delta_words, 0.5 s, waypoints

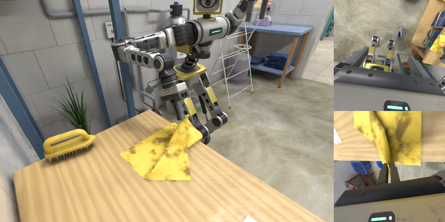R 41 383 548, 28 88 -39, -60 48 64, 8. L 378 87 859, 0 100 0, -75 0 -66, 110. Camera 459, -2 54 84, 100 3 0

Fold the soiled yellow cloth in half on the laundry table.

R left 27 down 52 away 30 tipaway 2 tipleft 2 close 1 L right 0
